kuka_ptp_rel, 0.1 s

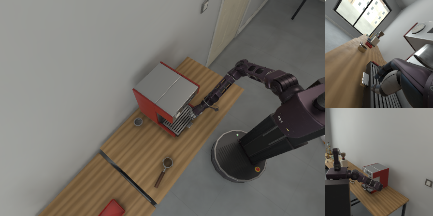R joints -8 59 -26 98 -2 -10 57, 441 -311 916, 37 9 -93, 90 21 38, 15, tips 13 26 105, 18 53 106, 3 53 105, -11 53 102, -23 54 92. Torso joints 832. Base. Camera 764 95 2134, -10 -42 -90, -94 35 -6

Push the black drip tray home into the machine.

PTP_REL {A1 -0.34, A2 -6.69, A3 1.64, A4 0.19, A5 -5.30, A6 -3.26, A7 0.05}
